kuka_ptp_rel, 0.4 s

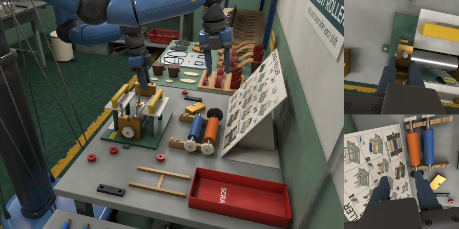R joints -24 53 49 -5 -91 113, 704 36 1122, 21 0 -98, -98 0 -21, 45. L joints -15 -6 115 -3 -98 14, 427 135 983, 21 1 -98, 0 -100 -1, 22. Torso joints 834. Base. Camera 745 -787 1467, -18 82 -54, 97 24 3

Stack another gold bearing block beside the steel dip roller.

R: PTP_REL {A1 -0.02, A2 -0.16, A3 0.38, A4 -0.01, A5 -0.19, A6 0.00}
L: PTP_REL {A1 -0.04, A2 -1.09, A3 -6.75, A4 0.01, A5 7.85, A6 0.51}
L: GRIP(8.7)
